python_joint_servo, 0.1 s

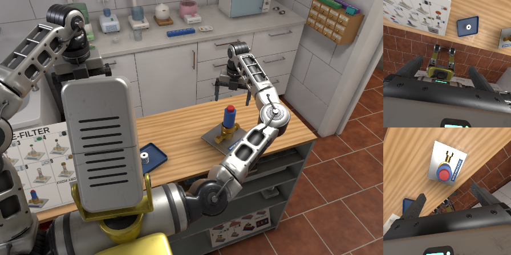R joints 131 62 -119 66 103 -105 35, 450 -495 242, 0 0 -100, -56 -83 0, 110. L joints 161 0 -125 58 -16 110 -132, 341 13 464, 0 0 -100, 0 -100 0, 110. Torso joints 407. Base. Camera -332 -29 931, 68 -26 -68, -35 -94 1
right.servo_j([2.284, 1.091, -2.073, 1.152, 1.797, -1.828, 0.606])
right.gripper.move(0.110)
left.servo_j([2.808, -0.004, -2.184, 1.014, -0.287, 1.912, -2.309])
left.gripper.move(0.110)
torso.move(0.407)
base.move(0.000, 0.000, 0.000)

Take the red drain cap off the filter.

right.servo_j([2.250, 1.079, -2.072, 1.121, 1.797, -1.801, 0.587])
left.servo_j([2.806, -0.005, -2.184, 1.012, -0.287, 1.913, -2.310])
